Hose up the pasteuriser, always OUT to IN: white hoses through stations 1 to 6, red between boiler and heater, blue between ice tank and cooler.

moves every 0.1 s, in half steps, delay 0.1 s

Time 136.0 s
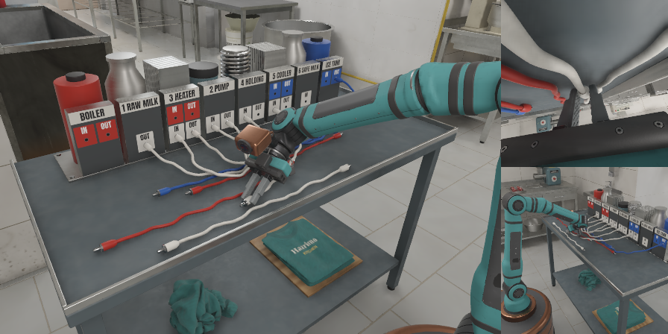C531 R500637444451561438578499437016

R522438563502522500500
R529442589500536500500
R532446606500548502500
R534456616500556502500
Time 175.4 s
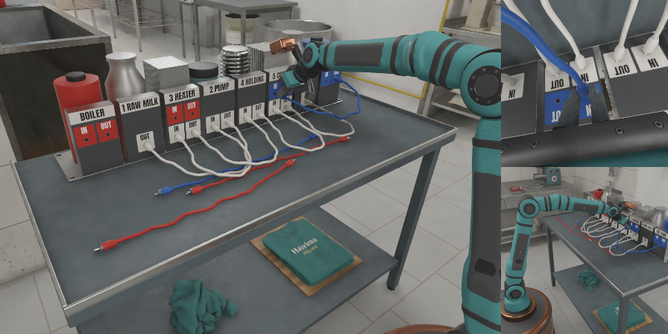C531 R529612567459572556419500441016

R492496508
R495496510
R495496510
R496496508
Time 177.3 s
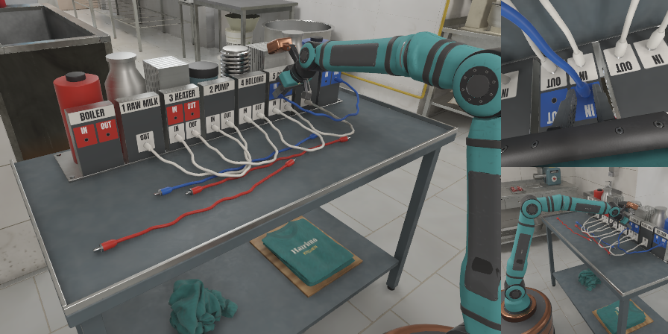C531 R527612569459571557419500441026

hold
hold
R502498500500500500474
hold
hold
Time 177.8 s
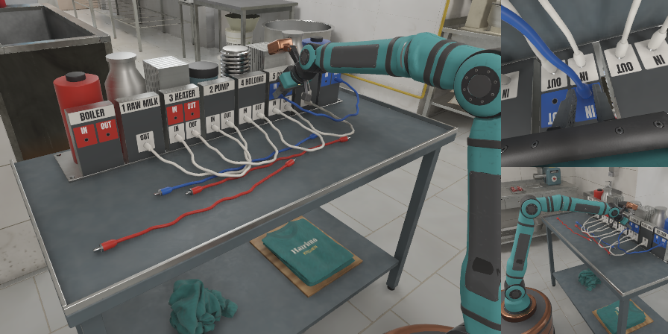C531 R527613569459571557419500441017

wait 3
R500496502
R496498506502500502500
R493498510
R489498517504500504500
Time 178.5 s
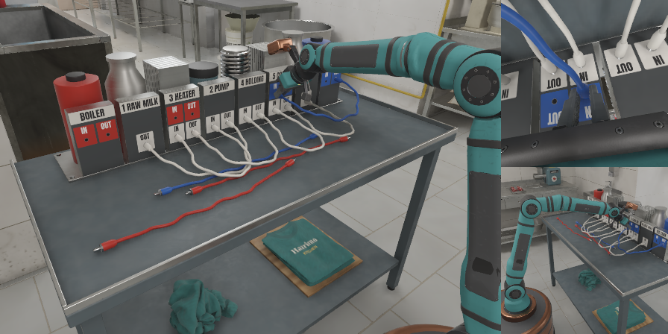C531 R527613569458571557419500441016

R487498521
R485498525506502504500
hold
R487500521
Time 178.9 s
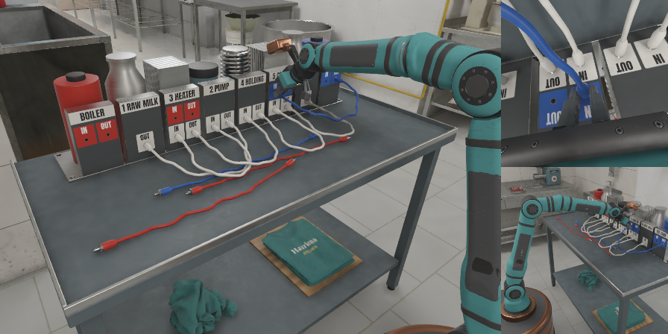C531 R526612571458571557419500441016

hold
hold
R498500506504500502500
R506498496502500500500
R506498494
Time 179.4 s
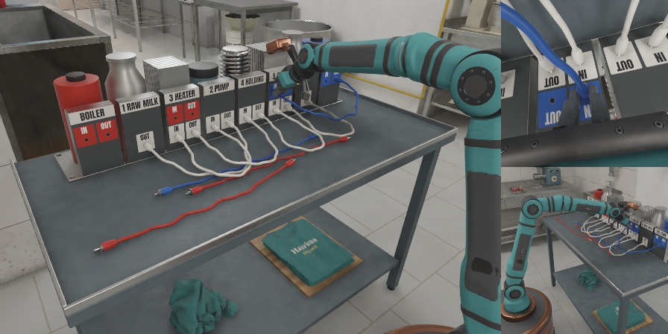C531 R526612571458571557419500441016

hold
R506498496
hold
hold
R502496498 B500500500
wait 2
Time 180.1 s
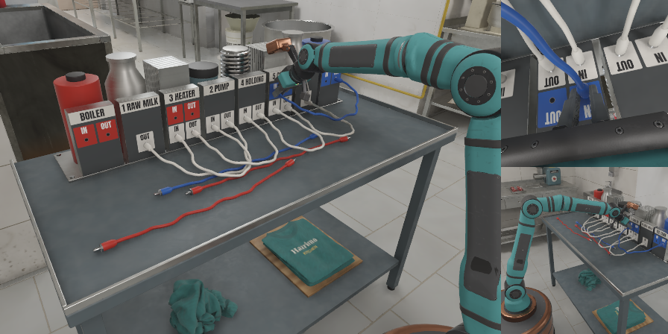C531 R526612571458570557419500441016

hold
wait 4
R502496498500500500512
hold
hold
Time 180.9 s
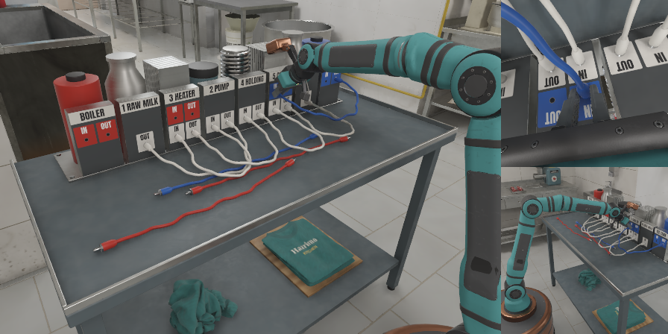C531 R526612571458570557419500441028

hold
R504494496
R505482484
R506470468
R499458442500496500500
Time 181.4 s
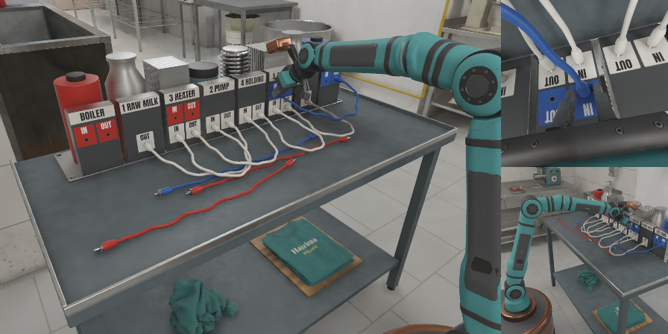C531 R526610568458571557419500441028

R488456421500490500500
R473462401500478500500
R460470388500468500500
R453482382500460500500
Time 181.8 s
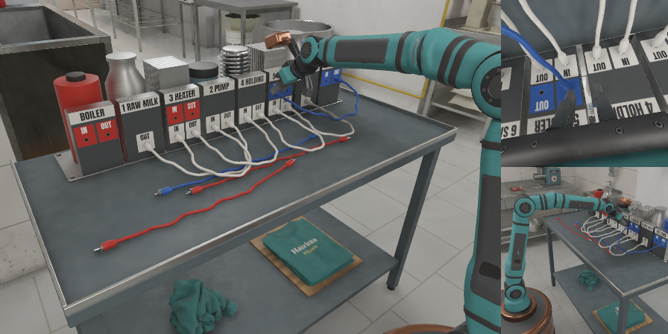C531 R522604553453571553426501433028

R449486381500456502500
R447494379498454502500
R443498379498452500500
R443502381498452500500
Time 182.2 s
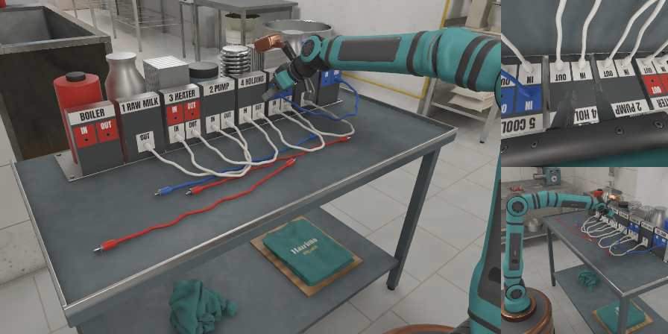C531 R513603532440570538446501416028

R439506381498450500500
R441510383498450500500
R439512383498448502500
R440514385498448502500
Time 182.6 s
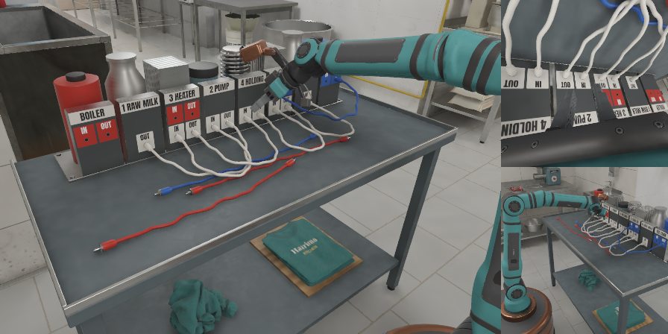C531 R502605512432571519473501404028

R438518385498446500500
R438520385500446500500
R438524385500446500500
R438526387498448502500
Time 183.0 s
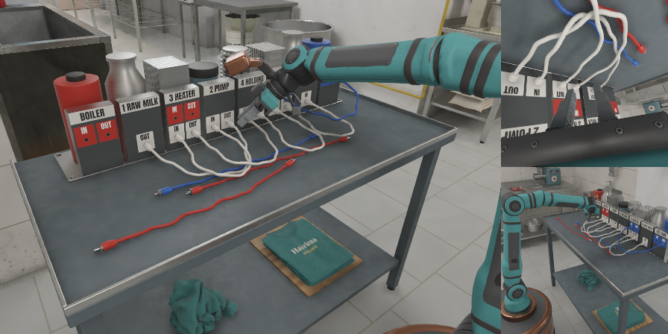C531 R491609492430571497505501400028

R436528389498448500500
R436532389498448500500
R436536393498450500500
R438538401498452500500
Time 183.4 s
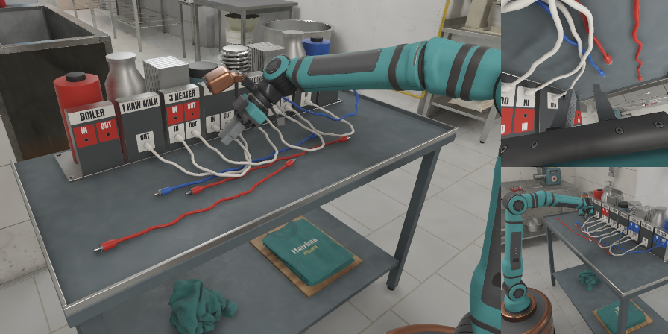C531 R480614473434571476535501406028

R445538413498456500500
R456538432498462500500
R467532452498470500500
R482520473
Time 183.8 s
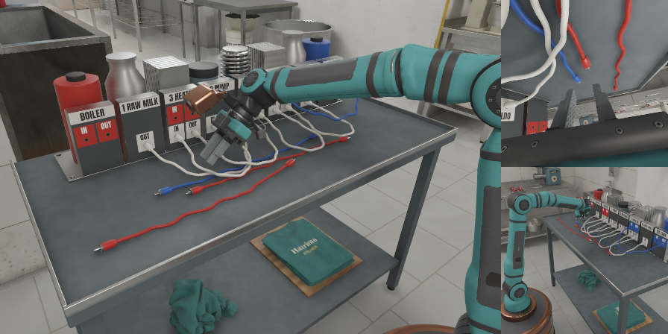C531 R471621460442571461556500417028

R493508488500492502500
hold
hold
hold
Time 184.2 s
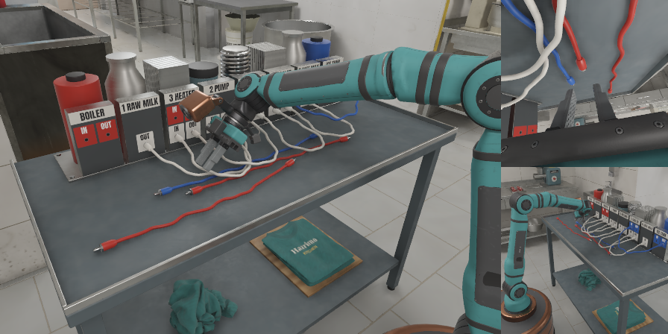C531 R470623459443571459559501419028

R489518491
R479540483498500500500
R473564477
R477574481
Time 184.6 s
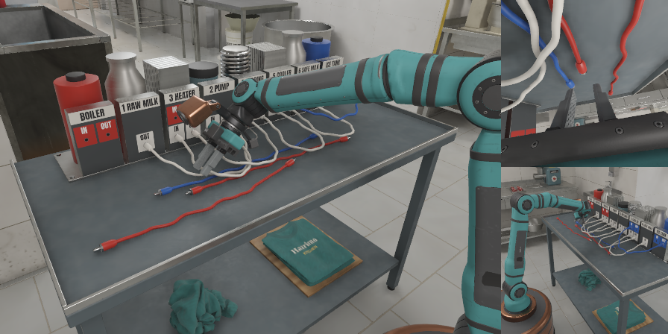C531 R467629457443570458559500419028

R487568487
R494552492500500500500
R498528496
R502512498
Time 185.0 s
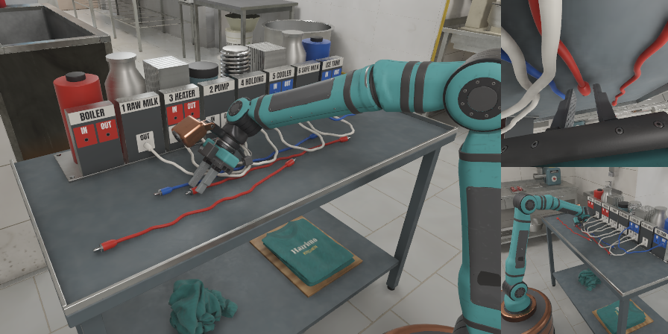C531 R465639455443570458559500419028

hold
R504498498500500500471
hold
hold
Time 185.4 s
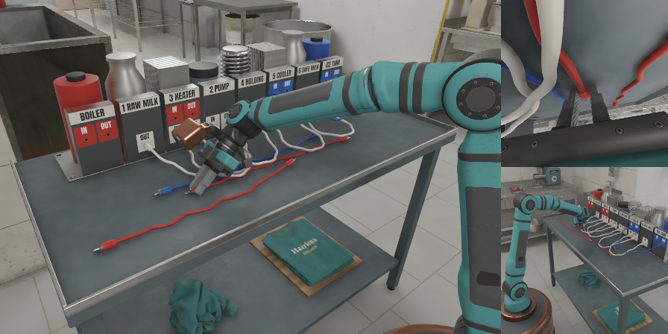C531 R465640455442570458559500419016

hold
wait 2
R497484486
R494470470
R487458443
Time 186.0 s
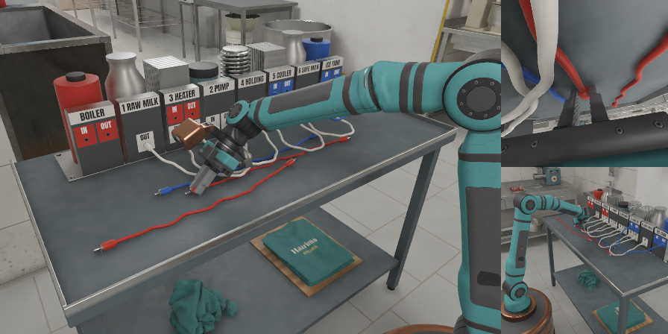C531 R464638453443570458559499419016

R482456421
R476460397
R471464381
R469470374
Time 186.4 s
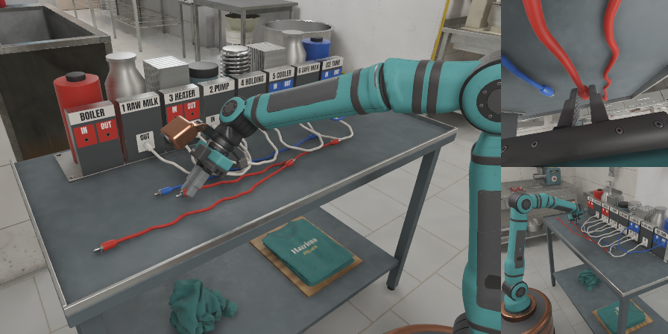C531 R460631437443571458559499419016

R469474372
R469478370
R469480370
R469482370
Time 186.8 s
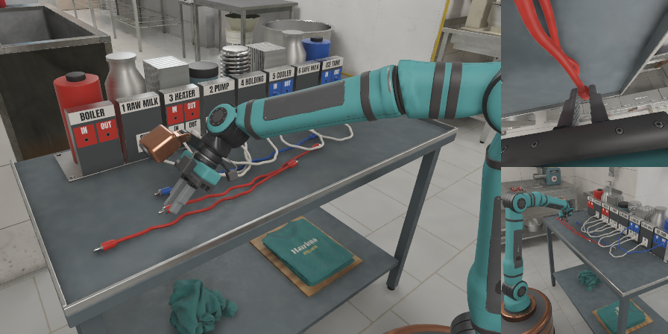C531 R454628415443571458559500419016

R467484370
R465484370
R463484370
R463482372500506500500
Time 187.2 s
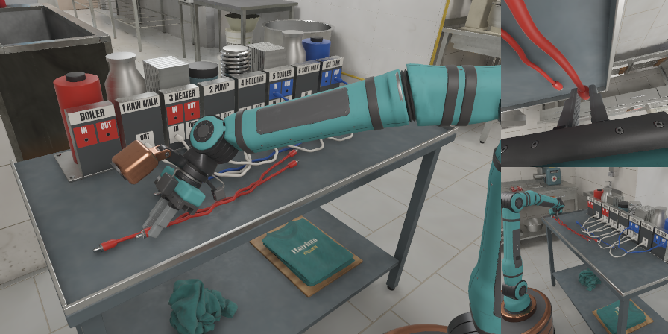C531 R448626392443571458559500419016

R459482374500514500500
R453478380500526502500
R446474395500536502500
R441466443500548502500
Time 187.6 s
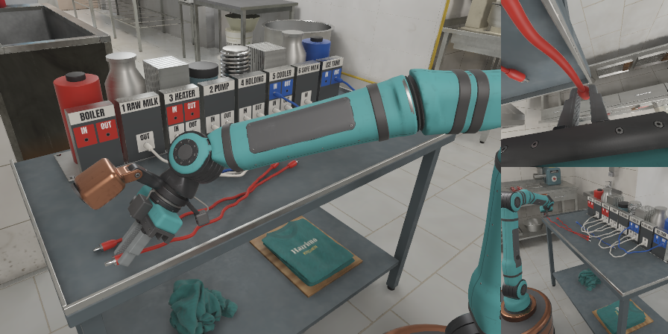C531 R439623371438571466548500412016

R440458501500556502500
R447458563498558502500
R457460601500558502500
R469468624500556502500
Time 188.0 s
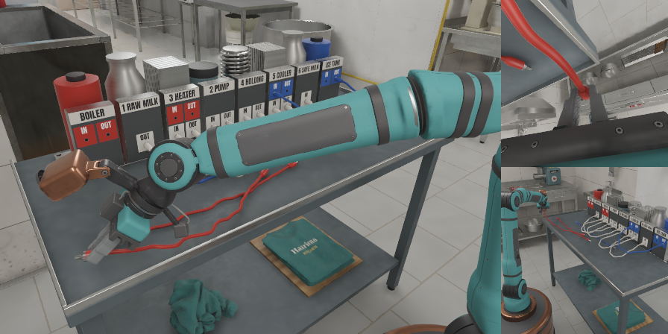C531 R429617377430571488516499401016

R475470632502554502500
R479476633502554500500
R481478635502552500500
R483482635502552500500
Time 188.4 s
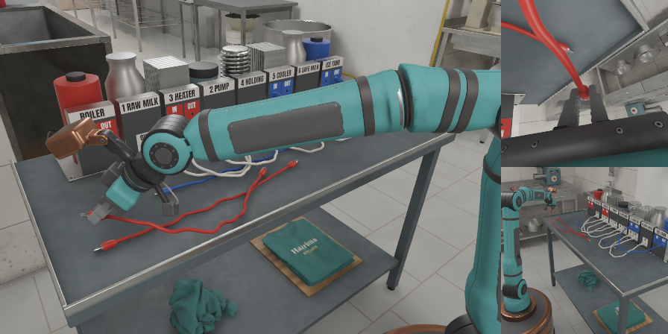C531 R425612399430571510485499401016

R486482637502552500500
R486484637502550500500
R484488639502550500500
R484490639502548500500
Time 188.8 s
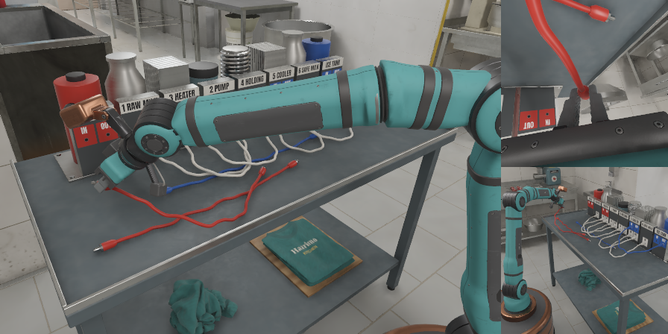C531 R421610423436570530456499410016

R484492639502548498500
R484494637502546498500
R482498637502546498500
R477502635502544500500
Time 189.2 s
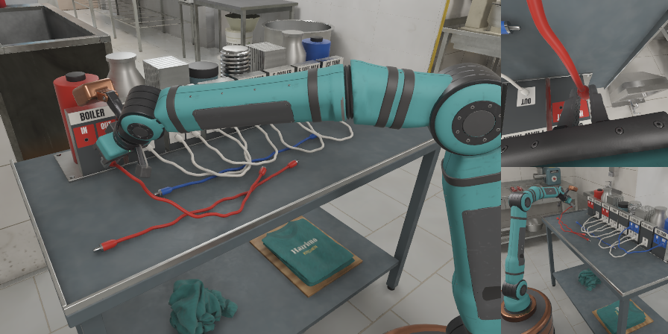C531 R417609446447571546433499425016

R475506634502540500500
R475510624502530500500
R474512608502520498500
R475510584
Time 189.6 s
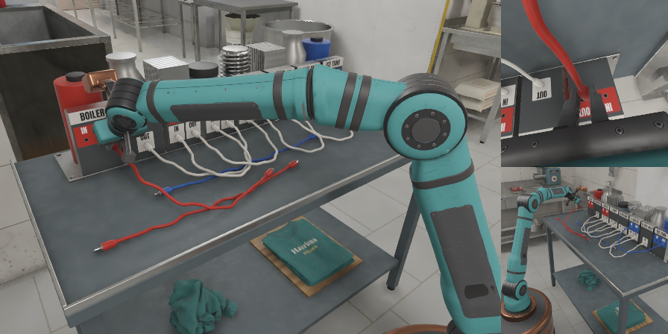C531 R412611468457571556420499440016

R477508559
R486504535
hold
hold
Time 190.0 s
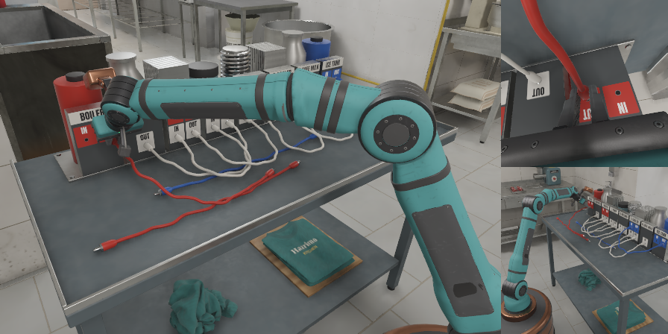C531 R409613476458571557419500441016

hold
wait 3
R504494498
hold
hold
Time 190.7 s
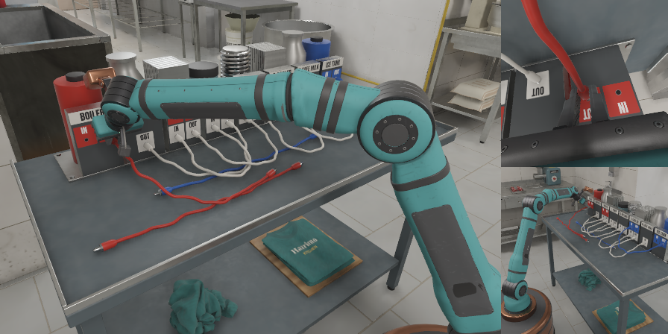C531 R409613476458571557419500441016

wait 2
R500496504
R497496510
R495496512
R493496512
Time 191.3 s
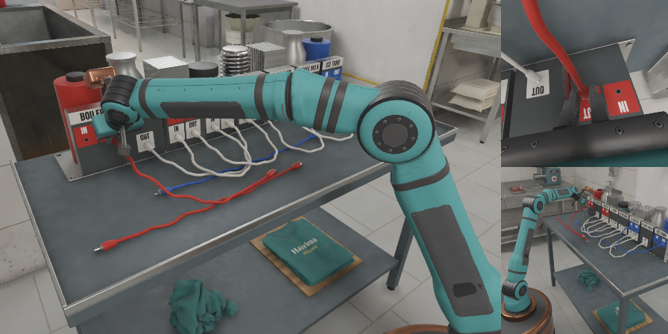C531 R408613477458571557419500441016

R495496512500500502500
R493496512
R493496512
R491496515
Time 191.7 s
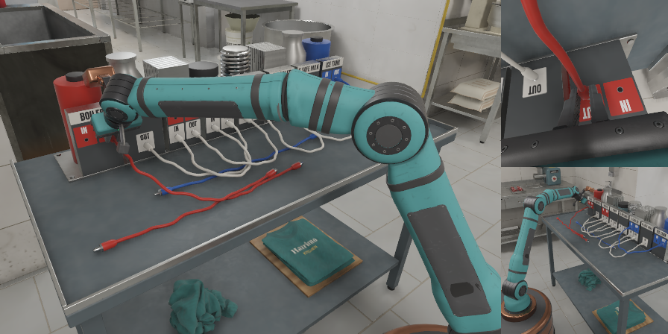C531 R407613479458571557419500441016

R491496517502500502500
R489496519504500502500
R489496519504500504500
R485496521506500504500
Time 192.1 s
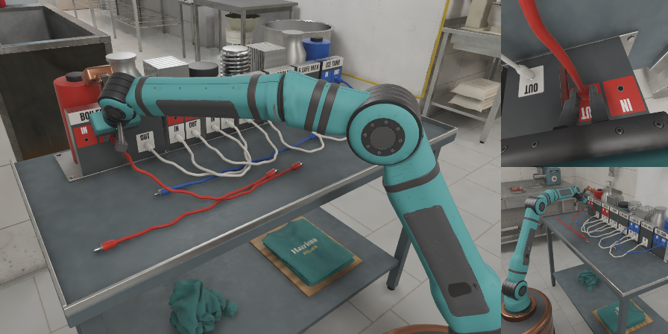C531 R405613480458571557419500441016

R487496521
R487496519
R487496521
R489496519
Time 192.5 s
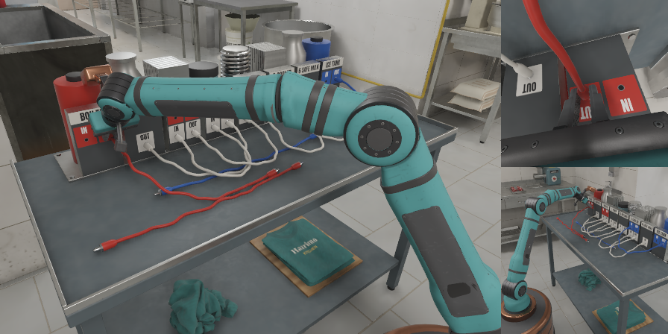C531 R405613481458570557419500441016

R496496506502500504500
R506496496500500502500
R508494494
hold
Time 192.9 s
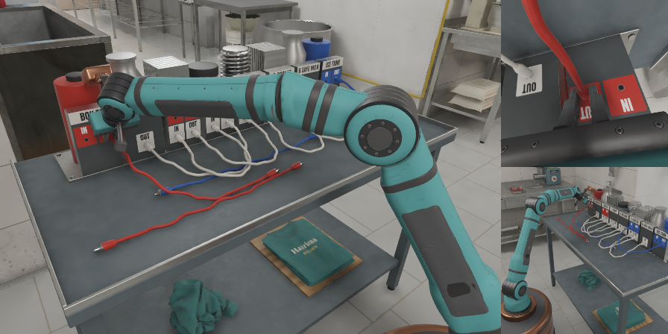C531 R405613481457570557420499441016

hold
hold
R504494498500500500500 B500500500
hold
hold
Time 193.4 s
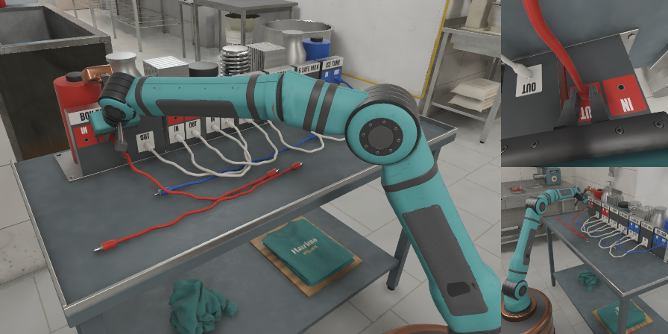C531 R405613481457570557420499440016

hold
R502496498500500500500
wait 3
R504496498500500500512
hold
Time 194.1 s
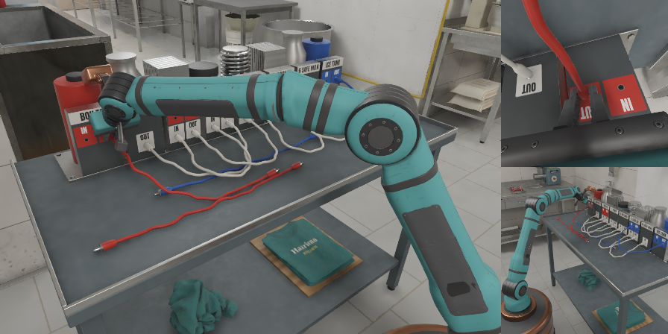C531 R405613481457570556420499440016

hold
R502496498
R504492496
R515480489502502500500
R535464482
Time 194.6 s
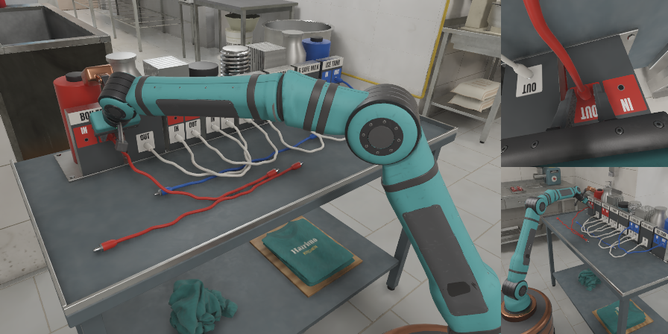C531 R405613481457571556420499440028

R563454476502508500500
R589452477500516500500
R611462478500528500500
R625472479500538500500
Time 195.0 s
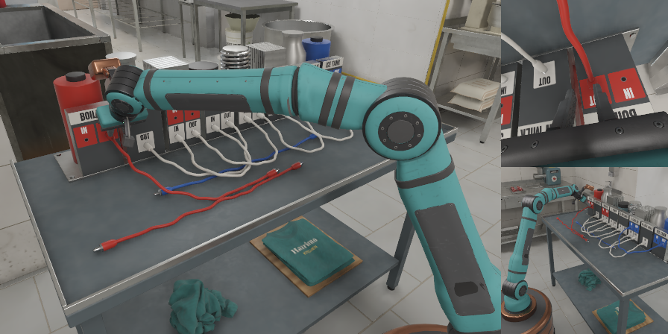C531 R416606477461570560416499445028

R635484483500544498500
R639492486500548498500
R640500488500552498500
R640504490500554498500
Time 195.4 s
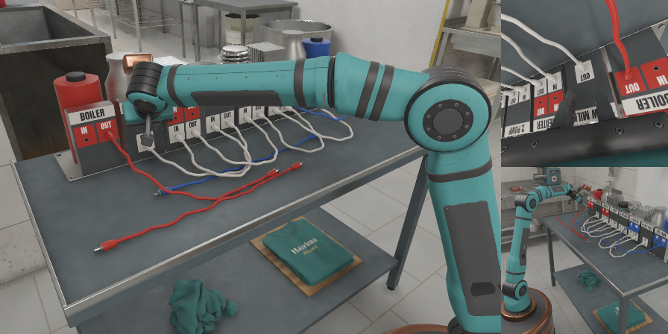C531 R439603475477570568405499469028

R640510490500556498500
R640514492500556498500
R640518492500558498500
R638522494498558498500
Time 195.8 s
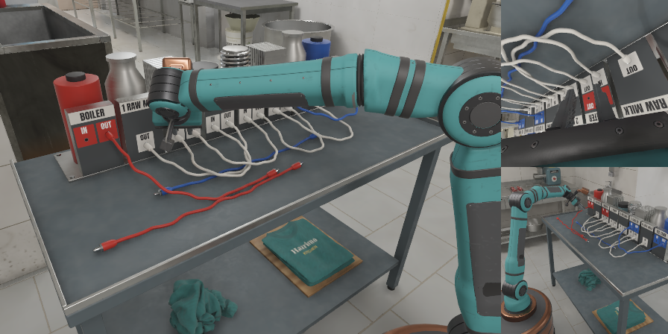C531 R463605473500570571400499501028

R638526496498558498500
R638530498498558498500
R636534500500558498500
R634538501500556498500
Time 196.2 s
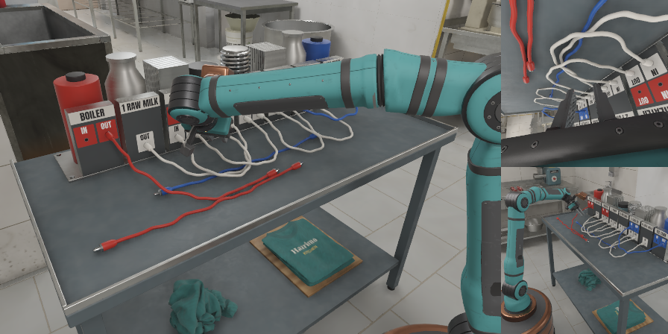C531 R487610473524571566406499535028

R624542501500552498500
R612544502500548498500
R586544503498542498500
R560540505498534498500
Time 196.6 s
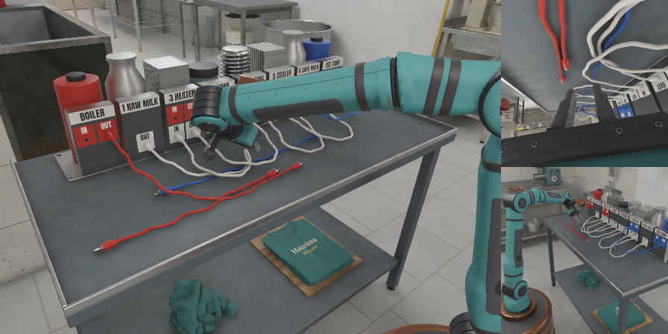C531 R507618473543570556421499561028

R534524502498522500500
R516510501
hold
hold
